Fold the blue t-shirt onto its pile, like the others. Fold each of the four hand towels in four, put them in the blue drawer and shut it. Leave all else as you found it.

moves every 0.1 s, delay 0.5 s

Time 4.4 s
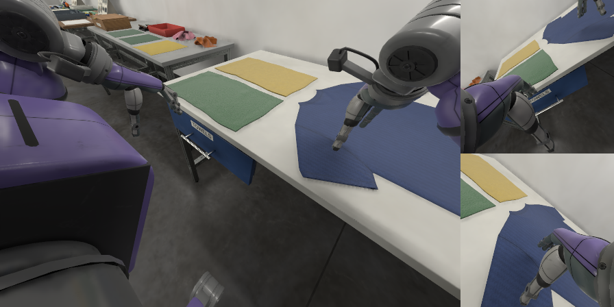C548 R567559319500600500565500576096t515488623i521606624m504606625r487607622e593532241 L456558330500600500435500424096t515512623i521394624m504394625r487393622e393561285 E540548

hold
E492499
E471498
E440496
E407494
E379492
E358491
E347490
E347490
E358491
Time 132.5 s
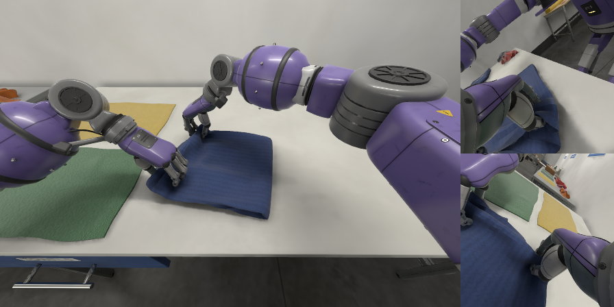C546 R475582351503600499402503521009t517538622i521563625m504562624r488560622e553529300 L461582306507600499402507521027t515474624i521432625m504433625r488432622e390556262 E500546

L499494500t500502500i500498500m500498500r500498500
L499494501t500507500i500493500m500494500r500493500
L499495501t500502500i500499500m500499500r500499500
L499495500t500507500i500494500m500493500r500494500
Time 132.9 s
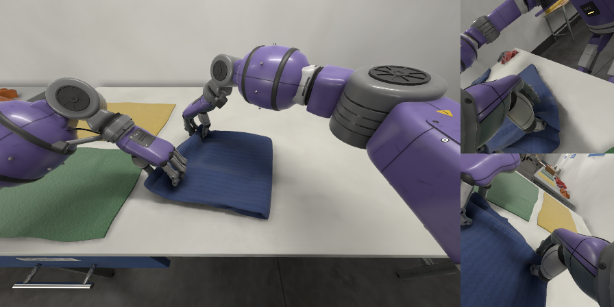C546 R475582351503600499402503521009t517538622i521563625m504562624r488560622e553529300 L460581307507600499402507521037t515479624i521427625m504427625r488427622e390555262 E500546

L499494500t500501500i500499500m500498500r500499500
L499494500t500506500i500493500m500493500r500493500
L500494501t501502500i500498500m500499500r500498500
L499495501t501507500i500493500m500494500r500493500
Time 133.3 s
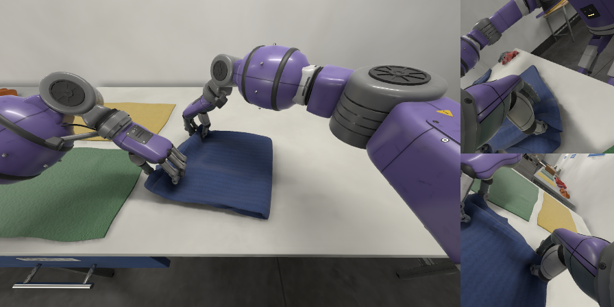C546 R475582351503600499402503521009t517538622i521563625m504562624r488560622e553529300 L460579307507600499402507521045t515483624i521423625m504423625r488423622e390554262 E500546

L499495500t500509500i500491500m500491500r500491500
L499497500
Lt500505500m500495500
hold
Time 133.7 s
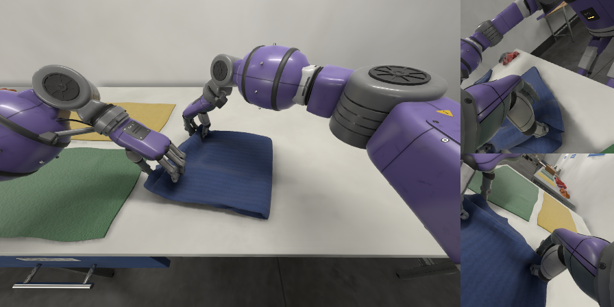C546 R475582351503600499402503521009t517538622i521563625m504562624r488560622e553529300 L459576307507600499402507521057t514489624i521417626m504417625r488417622e390553263 E500546

hold
hold
hold
hold
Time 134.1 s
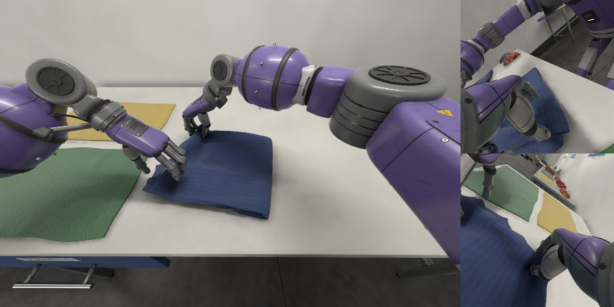C546 R475582351503600499402503521009t517538622i521563625m504562624r488560622e553529300 L459575307507600499402507521073t515497625i521409626m504409625r488408622e390553263 E500546

L500505502t500499500m500501500r500501500
L499511504t500494500i500503500m500502500r500502500
L498514504500500499500t500499500i500499500m500501500
L498513504t500494500i500503500m500502500r500502500
L498512504500500499500t500501500
L499512504t500497500i500502500
L499509503t500502500i500501500r500501500
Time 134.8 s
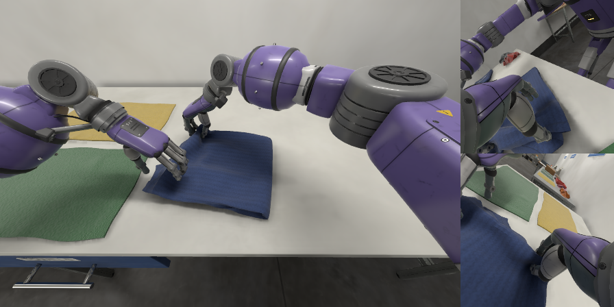C546 R475582351503600499402503521009t517538622i521563625m504562624r488560622e553529300 L459577308507600499402507521074t515497625i521408626m504408625r488408622e390554263 E500546

L499506502
L500504500
L500504500
L500503500
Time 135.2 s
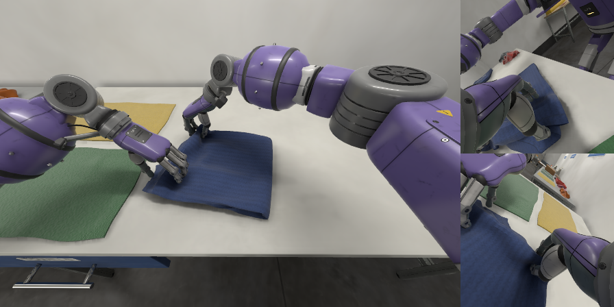C546 R475582351503600499402503521009t517538622i521563625m504562624r488560622e553529300 L458582309508600498403508521069t515495625i521411626m504410625r488409622e390556262 E500546

L500504500
L500504500
L500504500
hold
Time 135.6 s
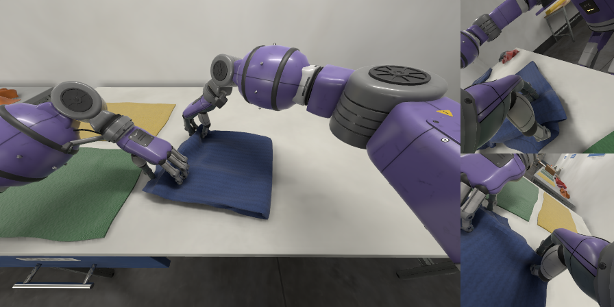C546 R475582351503600499402503521009t517538622i521563625m504562624r488560622e553529300 L458584310508600499403508521070t515496625i521411626m504410625r488410622e390557262 E500546

hold
hold
Lr500504500
L501501500t500491500i500505500m500503500r500506500
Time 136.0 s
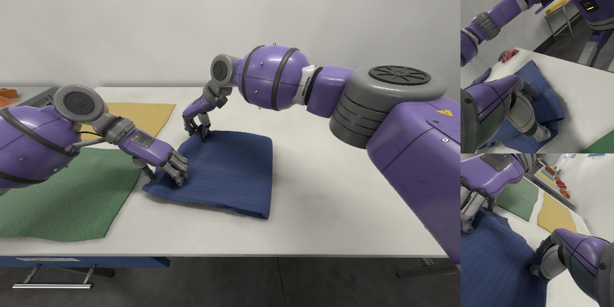C546 R475582351503600499402503521009t517538622i521563625m504562624r488560622e553529300 L458586310508600499403508521070t515496625i521411626m504410625r488410622e390557261 E500546

L502501500499500499500t501483500i500509500m500505500
L502501500t501477498i500513499m500507499
L502501500t501480497i500513499m500509499r500505500
L502501500t501484496i500514498m500511499r500509500
L502501500500500500500t500494499i500510499m500510500r500511500
L501501500500500499500t500499500i500506500r500509500
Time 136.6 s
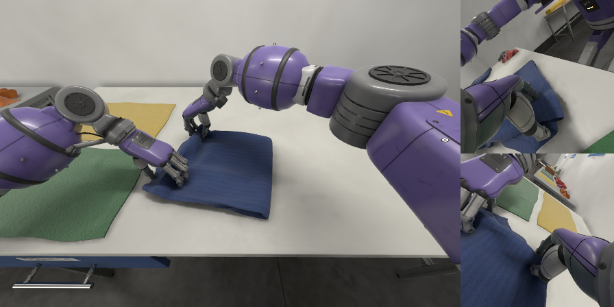C546 R475582351503600499402503521009t517538622i521563625m504562624r488560622e553529300 L459586310509600498403509521060t515489625i521414626m504413625r488415622e390557261 E500546

L501501499t499505501i500501500m500503500r500504500
L501501500t499508502i500498501m500500501r500499500
L501501500500500500500t499510502i500496501r500497500
L502501500t500506502i500498501m500501501r500499500
